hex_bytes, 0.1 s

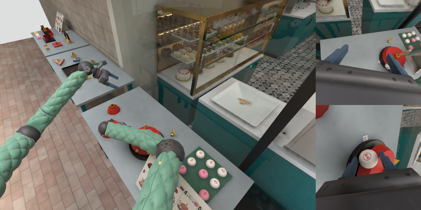R -211 915 675, 57 73 37, 53 -68 52, 62. L -287 626 884, 75 64 18, 23 0 -97, 110. Base. Camera 998, -1 69 72, 100 1 0

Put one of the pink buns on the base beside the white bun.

7F282B7868058098076FA7FC7FC7FD800800800000800800800
